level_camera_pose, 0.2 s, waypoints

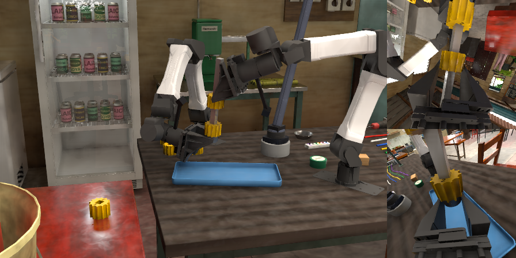R 57 403 1238, 87 22 -44, -47 7 -88, 37. L 70 276 1223, -86 37 34, -34 7 -94, 48. Camera 509, 0 29 96, 100 0 0
R514601560587522456453507412037 L518569556414537534466507406048

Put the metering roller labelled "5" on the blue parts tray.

R514601560587522456453506412027 L519557555413535534466506406046
